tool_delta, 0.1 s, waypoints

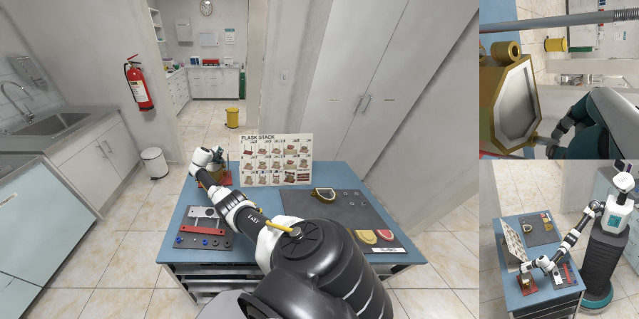R -95 571 717, 63 71 31, -39 -5 92, 0, tips 16 37 124, 16 57 125, 7 45 62, -10 43 56, -22 42 51. Base. Head -51 38. Camera 1558, 0 62 79, 100 0 0

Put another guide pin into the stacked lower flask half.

R502500503499500499500t502510497i501490496m500500500r500500500l500500500 B500500501 E502500
